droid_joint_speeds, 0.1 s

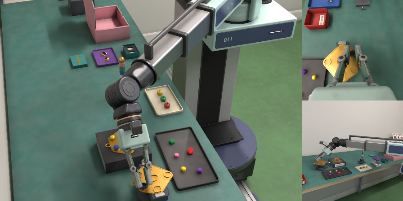R joints 49 87 142 147 44 -58 116, 714 -562 82, 77 1 -64, 1 -100 0, 14. Torso joints 580. Camera 1377 -742 858, -76 23 -61, 29 96 0

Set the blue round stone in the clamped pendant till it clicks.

[0.00, -0.03, 0.002, 0.002, 0.01, 0.02, -0.02, 1.00, -0.001]
